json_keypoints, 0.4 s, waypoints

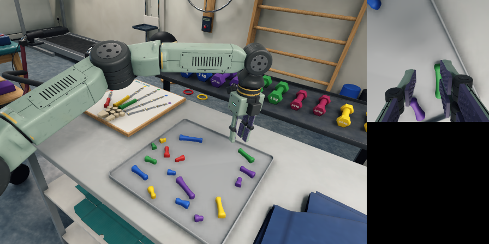R 805 -283 74, -1 0 -100, 88 -47 -1, 30. Base. Camera 212 -480 511, 68 47 -55, 59 -80 5
{"arm": {"points": [805.6, -283.0, 193.9, 782.6, -270.8, 74.1, 827.0, -294.4, 73.8]}, "base": [0.0, 0.0, 0.000]}

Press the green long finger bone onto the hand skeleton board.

{"arm": {"points": [807.9, -318.2, 178.6, 785.1, -308.9, 58.5, 831.6, -328.2, 58.7]}, "base": [-0.2, -0.1, 0.000]}
